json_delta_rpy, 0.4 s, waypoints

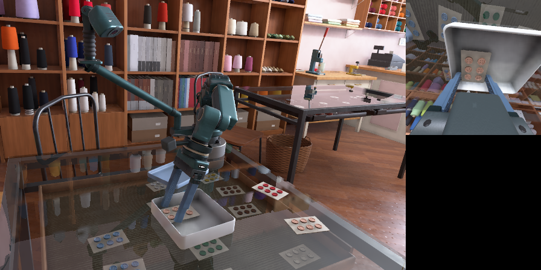R 360 -281 26, 2 -35 -94, 100 8 -1, 59. Camera 936 -536 426, -83 46 -32, 46 88 8

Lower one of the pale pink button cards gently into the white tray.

{"arm": {"position": {"x": 0.3, "y": -0.1, "z": -7.0}, "grip": 0.93}}
